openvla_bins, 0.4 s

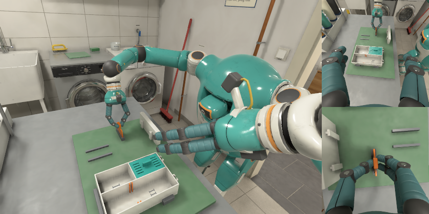R -182 73 753, 10 98 15, -88 15 -45, 5, tips 0 -11 145, 12 11 146, -12 10 146. L 64 49 347, -50 15 85, 83 -19 52, 126, tips 0 75 145, 12 -74 147, -12 -74 147. Base. Camera 537, 7 -86 -50

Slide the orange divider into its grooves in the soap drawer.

142 110 80 128 128 128 0 128 128 128 128 128 128 128 128 128 128 128 128 128 128 128 255 128 128 128 128 128 128 128 128 128 128 128 128
